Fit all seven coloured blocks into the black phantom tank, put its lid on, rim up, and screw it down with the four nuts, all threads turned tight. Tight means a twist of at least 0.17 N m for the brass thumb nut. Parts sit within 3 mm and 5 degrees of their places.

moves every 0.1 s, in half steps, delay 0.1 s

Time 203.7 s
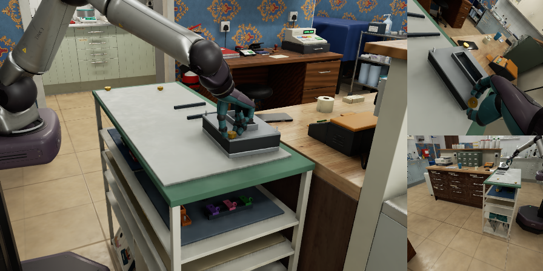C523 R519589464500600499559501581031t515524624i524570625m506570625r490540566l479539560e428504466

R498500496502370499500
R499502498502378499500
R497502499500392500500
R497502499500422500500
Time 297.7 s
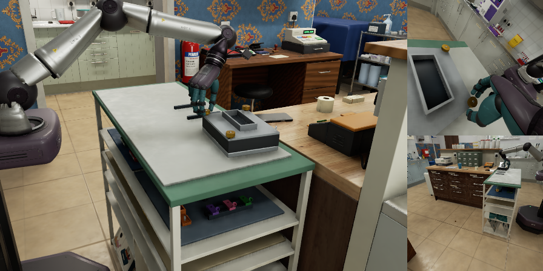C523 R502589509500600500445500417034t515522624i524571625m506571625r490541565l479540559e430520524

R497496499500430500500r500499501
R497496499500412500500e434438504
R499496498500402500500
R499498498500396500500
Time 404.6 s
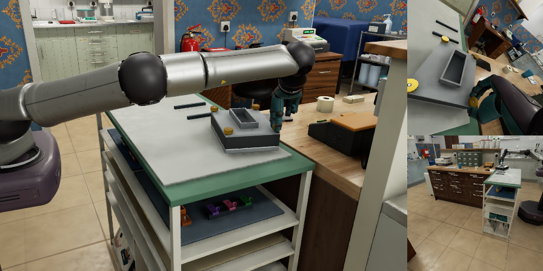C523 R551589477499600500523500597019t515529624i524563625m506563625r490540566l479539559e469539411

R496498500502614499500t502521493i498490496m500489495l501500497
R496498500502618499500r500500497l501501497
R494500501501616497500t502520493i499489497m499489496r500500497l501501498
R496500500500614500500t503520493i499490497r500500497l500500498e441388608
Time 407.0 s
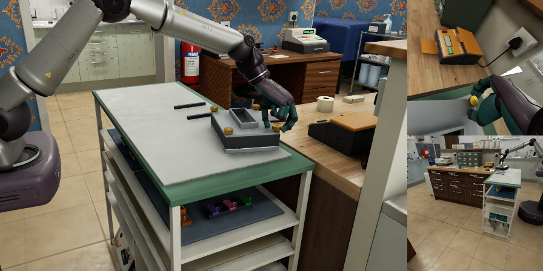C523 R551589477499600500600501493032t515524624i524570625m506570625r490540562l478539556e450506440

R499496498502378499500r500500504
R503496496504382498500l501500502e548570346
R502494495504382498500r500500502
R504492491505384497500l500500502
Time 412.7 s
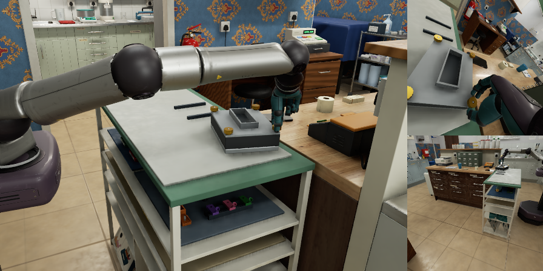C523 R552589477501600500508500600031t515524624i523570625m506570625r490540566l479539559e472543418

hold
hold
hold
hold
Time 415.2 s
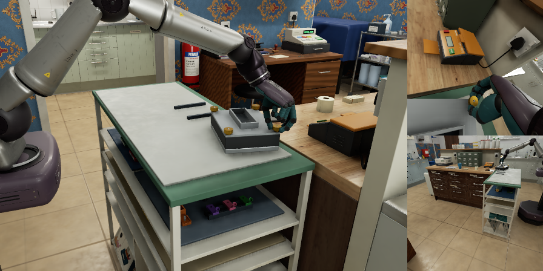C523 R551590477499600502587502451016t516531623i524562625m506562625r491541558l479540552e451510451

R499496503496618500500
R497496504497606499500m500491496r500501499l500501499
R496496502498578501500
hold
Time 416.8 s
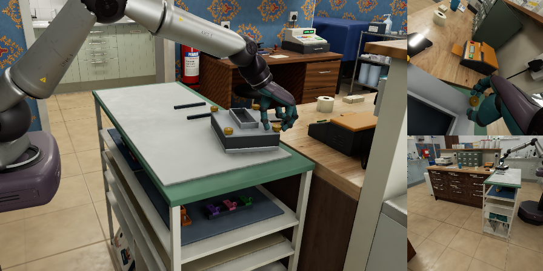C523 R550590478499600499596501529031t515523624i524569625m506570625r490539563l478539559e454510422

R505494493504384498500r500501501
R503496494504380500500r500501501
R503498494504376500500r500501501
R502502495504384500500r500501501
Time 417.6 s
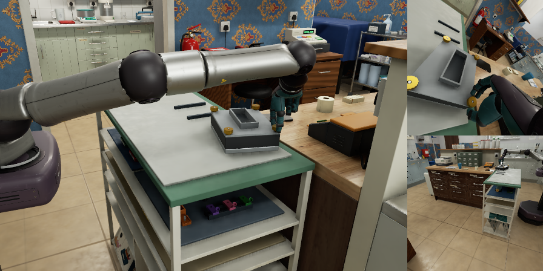C523 R552589477501600500499500600031t515523624i524569625m506570625r490540566l479539559e473544420

hold
hold
hold
hold
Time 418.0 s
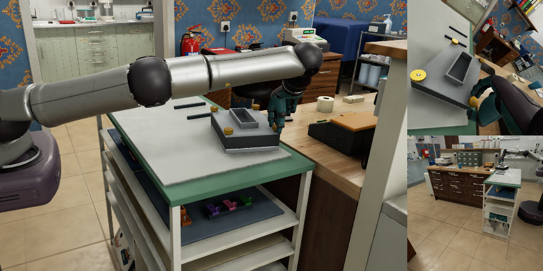C523 R551589477500600501495499600031t515523624i524569625m506570625r490540566l479539559e473545421

Rt500503500i499496500m500495500
R497498499500502500500
R497498499500504500500m500495500
R497498499500506500500t500503501i500497501m500496500
R497498499500514500500i500497501
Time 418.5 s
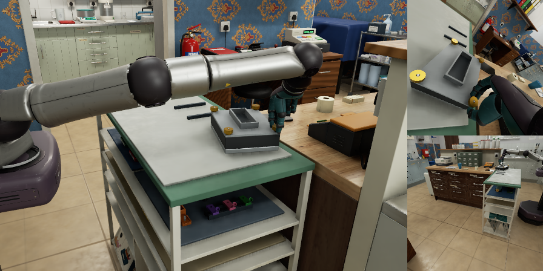C523 R551589477500600501496499600024t515526624i523566625m506565625r490540566l479539559e473545421

R497498499500526500500t500503500i500497500m499500500
R497498499499550498500m500498499e475462434
R497498499500576500500t501510497i499495498m500494498r500501499l500500499
R497498499500598500500t502517495i499492497m500491496r500500497l500500497
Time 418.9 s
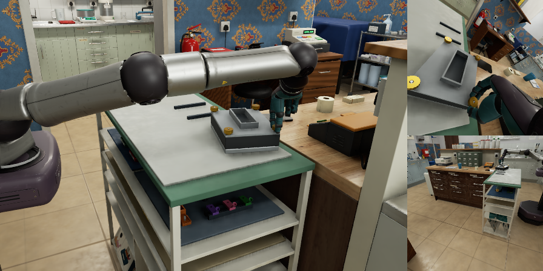C523 R551589477500600500516500599020t515529624i524563625m506564625r490540566l479539559e469538411

R496498500500612500500t503521493i499489497m499489496
R496498500500618500500i499490497r500500497
R494498501500620500500t503521493i498489497m500489496r500500497l501501498
R496500500501618497500t503520493l501501498e440388615
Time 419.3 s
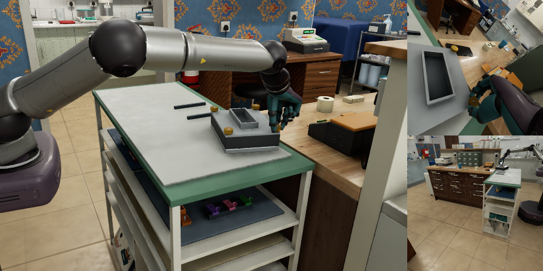C523 R551590477499600500574501567016t514531624i524562625m506563625r490540562l479539556e458518413

R496498500499616498500t503518494i498490497m500489496r500500497l501501498
R496498500499618498500t504517495i498491497m499490496r500500497l500500498
R496496500499620498500t504515495l500500498
R496496502497624499500t503514496i498491497r499501498l500500498e490508636
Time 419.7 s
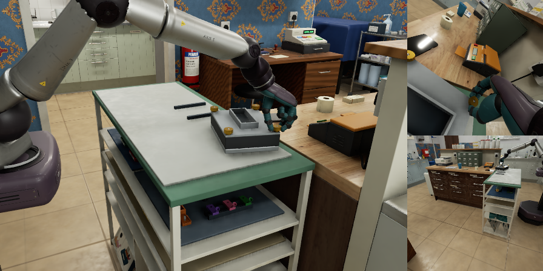C523 R551590477499600501600501503016t515531624i524562625m506563625r491540559l479540553e450506437

R498496501497626499500t502513496m500491497l500501498
R498498501497626499500t502514496
R496496502497626499500r500501499
R497496504498616501500i499492498m500493497l500501499
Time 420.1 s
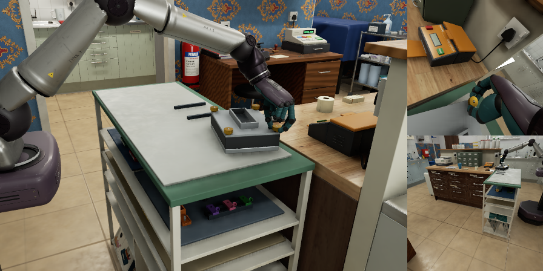C523 R551590477500600502575501434017t516530624i524562625m506562625r490541557l479541551e453514456

R497496504498604501500
R496498502498574501500t501514496i499493498r500501499
R495498503498538501500t502512497i499495498m500494498
R496496502498494501500t501506499i499497499m500497499
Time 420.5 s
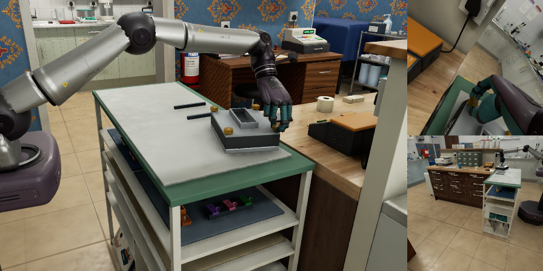C523 R552589477500600501527501404017t514530624i524561625m506562625r490542556l478542551e461531465

R496496502500452500500t501500500i499500500m500499500r500499501
R496496500500420500500t500497500i500502500m500502500e456398453
R496496500502394499500t500495500i500504500m500504500
R496496500500380500500t500494500i500507500m500507500r500499502l500498502
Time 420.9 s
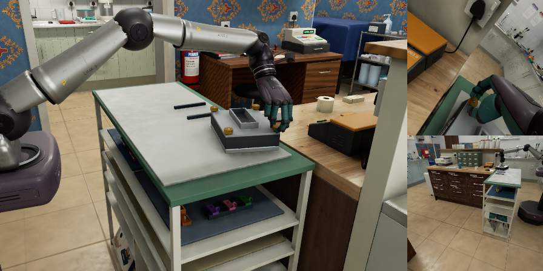C523 R552589477500600501561501421023t515527624i524565626m506565626r490541557l478542551e455517458

R495496498500374500500t500496500m500507499r500499504l500499503
R495496498502372499500t500499500m500503500l501498506
R496498497502374499500i500501500r500500506e496472372
R498498496502376499500m500499500l500500502
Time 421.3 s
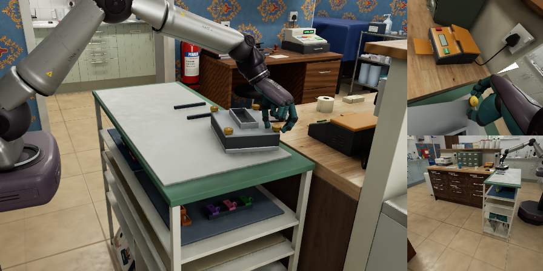C523 R551589477498600500597502476032t515524624i523570626m506571625r490540561l479540555e450506441

R500496496503380496500l500500502
R500496496504382498500r500500502
R502494495504384498500
R503494494504382498500l500500502e565628386
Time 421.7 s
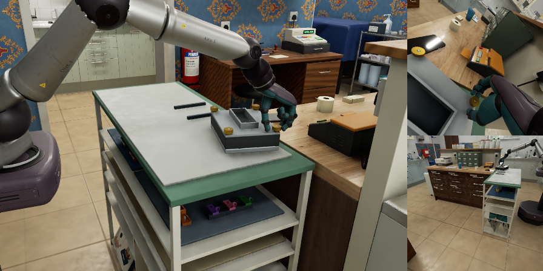C523 R550590478499600499588502547031t515524624i523570626m506570625r490540565l479539558e456514416

R503494494504380500500
R502498492504378500500
R501502493504386500500
R500504496503398501500
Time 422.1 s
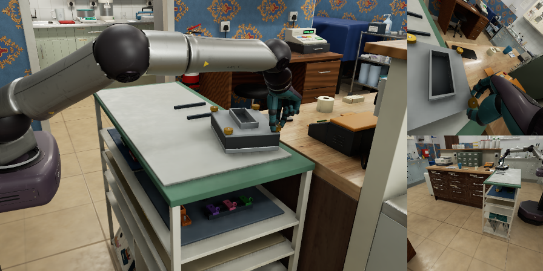C523 R551589477501600499535501594031t515524624i523570626m506570625r490540566l478539559e468536410

R498504496501426502500
hold
R494502497501484502500
R494500497501496502500
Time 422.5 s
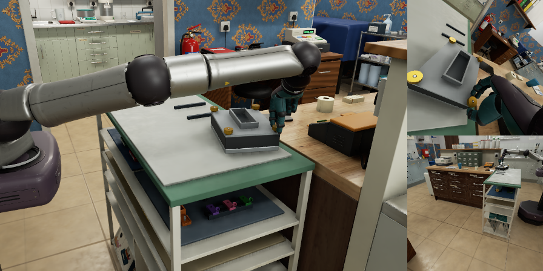C523 R552589477501600500496500600031t515524624i523570626m506570625r490540566l478539560e473545421

hold
R497500499
hold
hold
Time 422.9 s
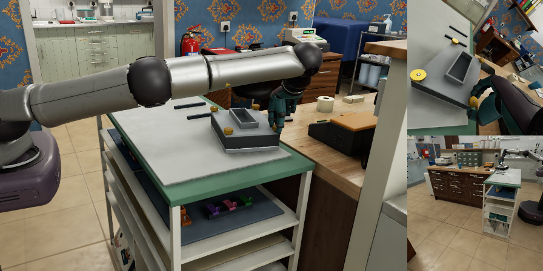C523 R551589477500600501495499600031t515524624i523570626m506570625r490540566l478539560e473545421

R498500501
Rt500507500i500492500m500493500
R496498502t500512500i500487500m500488500
R496498502t500511500m500488500
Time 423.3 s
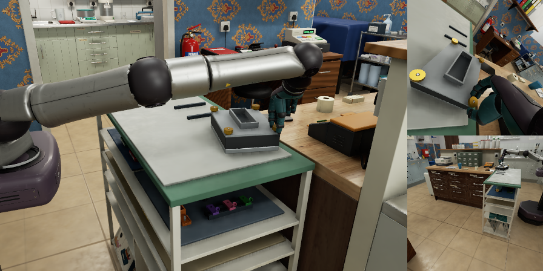C523 R551589477500600501495499600020t515529625i524564626m506564626r490540566l478539560e473545422

Rt501504499i500499499m500500499
Rt502517494i499495497m499496496r500501498l501500498
Rt503529488i498489495m499491494r500500497
R498498501500506500500t503531487i498487495m499488494l501500497
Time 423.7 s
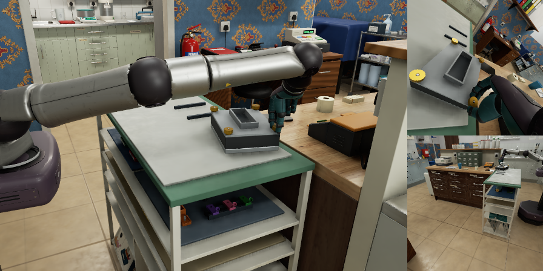C523 R551590477500600500495500600017t515531624i524563625m506563624r490541564l479540558e473545422

R496496502500530500500t503531487i497483494m500485494r500500497
R497496504500558500500r500500497l500500498
R496496502500588500500m500487495l500500498e455426413
R498496501500608500500i497485494m499487494r500500497l500500498
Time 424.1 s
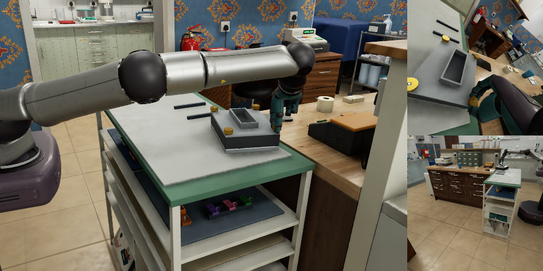C523 R551590477499600500524501597016t515531624i524561625m506562625r491540561l479540555e469538411

R496496502502618499500
R496498502502620499500t504532486r500501497l500501498
R498498501502618499500
R498498501502616499500
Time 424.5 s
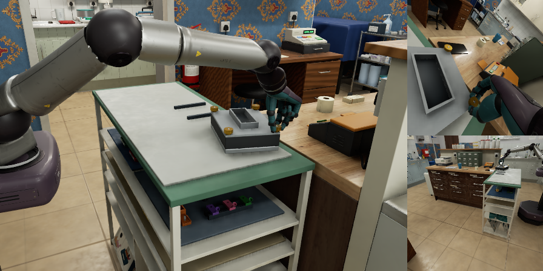C523 R551590477499600500582501558016t513531624i523561625m505562625r491541558l479540553e458517414

R499498498499616498500t507531487m500486494r499501499l500501498e448420643
R499498498499618498500
R499496498499618498500
R499496498497616499500r500501499
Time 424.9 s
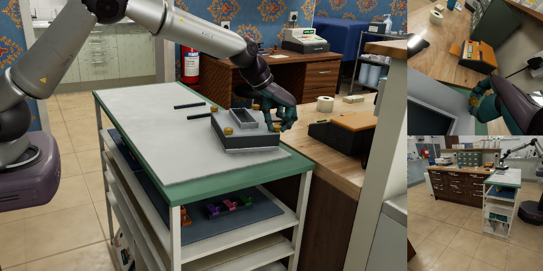C523 R551590477499600502600501491016t514532624i523562625m506562625r490542557l478541551e450506438

R499496498497608499500
R499496498497594499500
R497496499497578499500e525548562
R497496499498564501500
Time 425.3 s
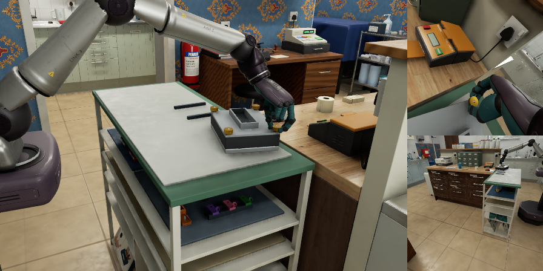C523 R551590477500600501578501437016t514531624i523562625m506562625r490542556l478541551e452511454

R497496499498554501500
R497496499498548501500
R497496499500546500500
R498496496500544500500
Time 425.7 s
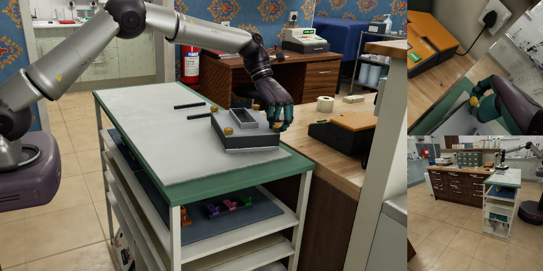C523 R551590477500600501554501416016t514532624i523562625m506562625r490542556l478541551e456519460

R498496496500544500500
R498496496500544500500
R496496497500544500500
R496496497500544500500
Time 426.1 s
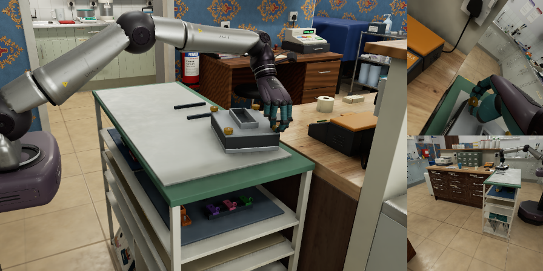C523 R552590477500600501530501405016t512532624i524562625m506563625r490542556l478541551e460529464

R496496497501538502500t508531487m499485493r500501500
R496498497501524502500
hold
R494496497500504500500t511531486m500484492
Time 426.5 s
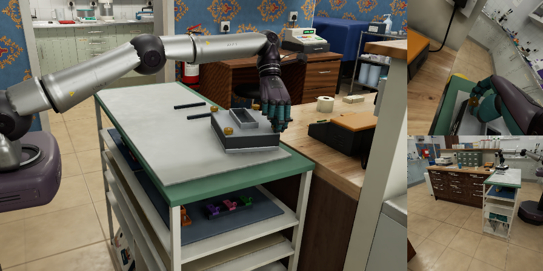C523 R552590477500600501514501401015t511532624i524561625m505563625r490543556l478541551e464541466

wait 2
Rt506518494i498491497m499491496
Rt500502500i500499500m499499500
Rt499498500i500502500m499502500
Rt500496500i500504500m500504500
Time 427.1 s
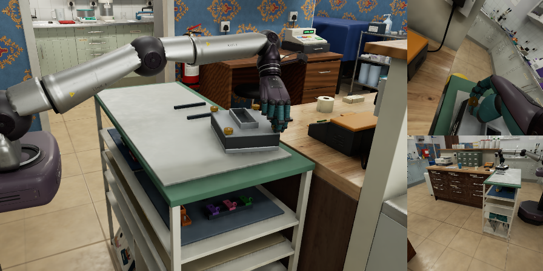C523 R552589477500600500513500401018t511531624i524562625m506564626r490543556l478541551e464541467

Rt501491500i500509500m500508500r500499502l500499501
Rt503491500i499509500r500497503l500499503
Rt503495500i499506500m500503500r500497504
Ri500501500r500499506l501499505
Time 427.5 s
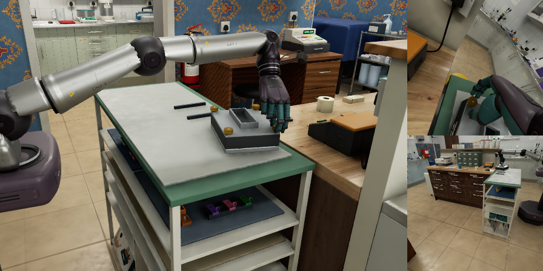C523 R551589477500600501513501401036t514521624i524572625m506572626r490540559l478540553e464541467

R498500496500490500500i500499500r500500505
R498498496500472500500r500499503l500500503
R498496496500454500500r500500502l500500502
R496496497502438499500r500500502l500500502
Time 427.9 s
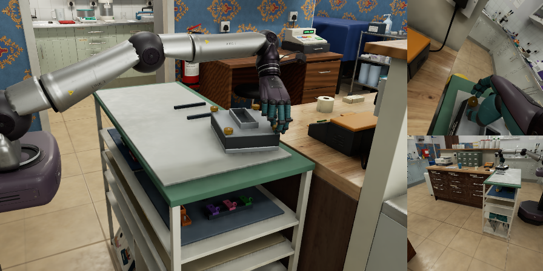C523 R552589477500600500523501403035t514522624i524572625m506571625r490540564l478540557e461532465

R498496496502416499500e451388452
R496498497502396499500
R497498499501382497500
R496498500501380497500
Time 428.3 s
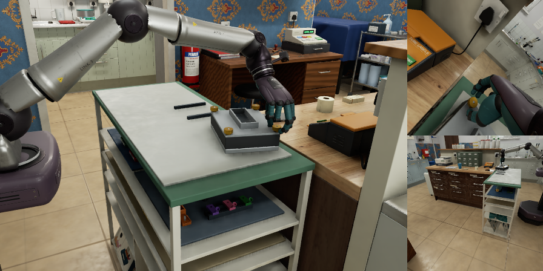C523 R552589477499600501568501427035t514522624i524571625m506571625r490540566l478540559e452513455

R497498499501388497500e479448404
R497498499501406497500
R499498498501442497500
R500496500
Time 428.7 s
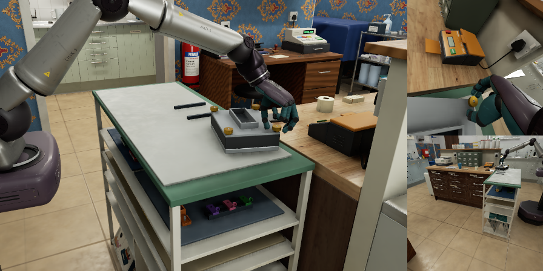C523 R551589477499600500598501482035t514522624i524571625m506571625r490540566l478540559e449505441

R498498501502492499500
R500498500
R499498498
hold
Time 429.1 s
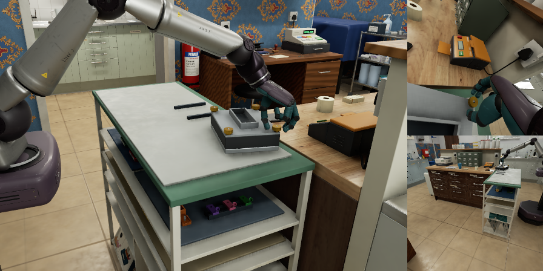C523 R551589477500600501599500489035t514522624i524571625m506571625r490540566l478540559e449505440

hold
hold
R499500498
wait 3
Rt501508500i500492500m500491500
Rt501511500i500488500m500488500
Rt501511500i500488500m500488500
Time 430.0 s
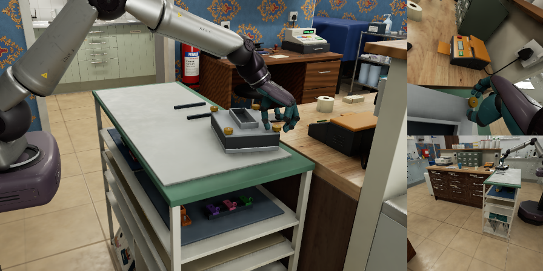C523 R551589477500600501599500489027t515526624i524567626m506567626r490540566l478540559e449505440

Ri500494500m500497500
Rt500507498i499496499m500495498
Rt502519493i498491496m500490494r500501498l501500498
Rt503530487i497485494m499484492r500500497
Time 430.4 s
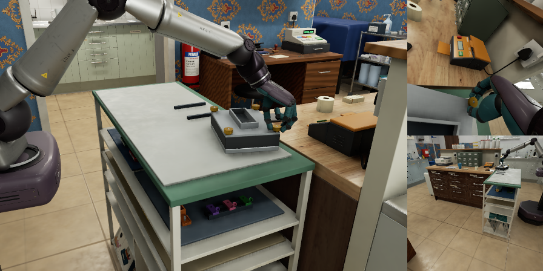C523 R552589477500600501599500489017t515530624i524562626m506562626r490540565l479540559e449505440

Rt503531487i498485494m499484492l501500497
R499498498500508500500t503531487i497483494m499484493r500500497
R499498498498536501500r500500497l500500498
R499498498498564501500i497484494l500500498
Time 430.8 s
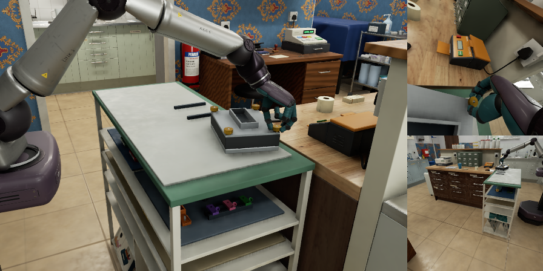C523 R551590477500600501597501477016t514531624i523561626m505562626r491540561l479540555e449506442

R498498496498578501500t503524491i498488495m500487494r500500497l500500498
R498498496500578500500t506526490i498487495m500485493l500501498
R498498496500568500500t508529488i497486495m500483492r500501497l500501498
R497498495498558501500t511531487i497486495m499481491l500501498
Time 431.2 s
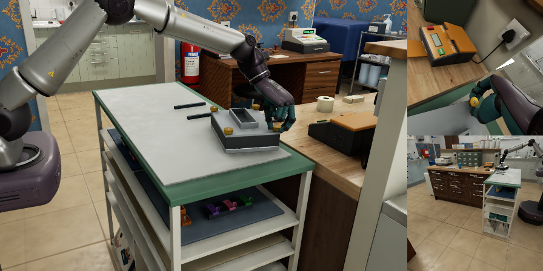C523 R552590477500600501581501441015t509531623i524559625m507563626r491540558l479541553e451511454

R497498495498552501500
R495498496498548501500t514531487r499501499l500501499
R495498496500548500500l500501499
R497498495500546500500
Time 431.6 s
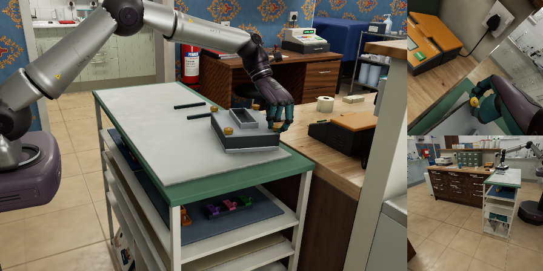C523 R552590477500600500560500420014t508532623i524560625m506562626r490541557l478542551e454517460

R498498496500546500500t516531487i496485494r500501499
R500498500500546500500i497484493m500485492
R500498500501546502500
R500498500501542502500t518531486m499486493r500501499
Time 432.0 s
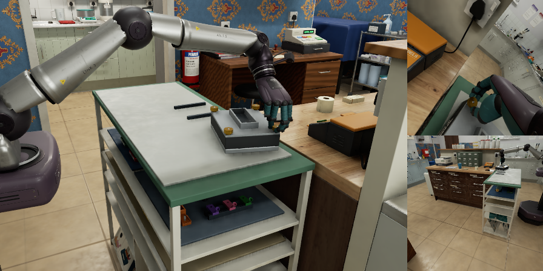C523 R551590476500600500535500406013t507532623i525560625m507560625r490542556l478542551e459527464

R500498500500528500500t520531486i496484493
hold
R503496501t521530487i495482493m500489495
Ri495481492
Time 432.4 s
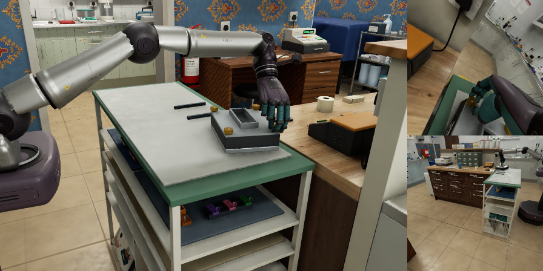C523 R551590476500600499523499403010t508534623i524561625m505556624r490543556l478542551e461533466

Rt522530486
Rt515520493i499486495m500494497
Rt504505499i501497499m500498499
Rt500499500i501501500m499501500
Rt500497500i500504500m499503500
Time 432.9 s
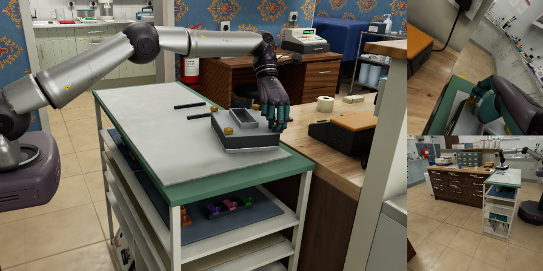C523 R551590476500600499523499403013t507532623i524562626m506558624r490543556l478542551e462533466

Rt502494500i499506500m500507500r500500501l500500501
Rt506490501i500510500m501513500r500498504l500498504
Rt507491501i500506500m501513500r500497505l500499503
Rt505496501m501507501r500498506l501498505
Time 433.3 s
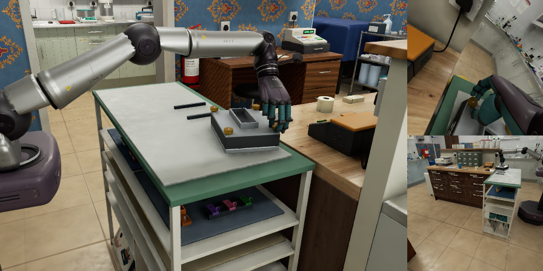C523 R552589477500600499523499403031t510524623i524571626m506568625r490541558l478541553e462534466

Rt503500501m500501501l500500503
Rl500500503
Rr500500502l500500502
Rt501500500r500500502
